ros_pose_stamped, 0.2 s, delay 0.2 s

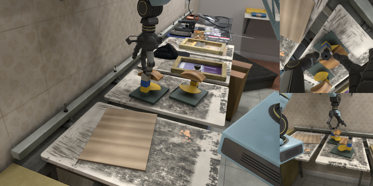R 688 46 166, 0 0 -100, 89 -45 0, 43, tips 0 -34 176, 30 124 157, 0 32 178, -30 125 157. Camera -29 752 600, 63 -59 -49, -67 -75 4
pose: {position: {x: 0.6881, y: 0.0457, z: 0.1663}, orientation: {x: 0.853, y: 0.523, z: 0.000, w: 0.001}}
gripper: {position: 0.0427}
thumb: {thumb_x: 0.0000, thumb_y: -0.0341, thumb_z: 0.1759}
index: {index_x: 0.0303, index_y: 0.1245, index_z: 0.1568}
middle: {middle_x: 0.0000, middle_y: 0.0319, middle_z: 0.1778}
ring: {ring_x: -0.0303, ring_y: 0.1246, ring_z: 0.1570}

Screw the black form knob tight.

pose: {position: {x: 0.6874, y: 0.0455, z: 0.1665}, orientation: {x: 0.747, y: 0.665, z: 0.000, w: 0.000}}
gripper: {position: 0.0302}
thumb: {thumb_x: 0.0000, thumb_y: -0.0266, thumb_z: 0.1759}
index: {index_x: 0.0303, index_y: 0.1245, index_z: 0.1567}
middle: {middle_x: 0.0000, middle_y: 0.0258, middle_z: 0.1777}
ring: {ring_x: -0.0303, ring_y: 0.1242, ring_z: 0.1575}
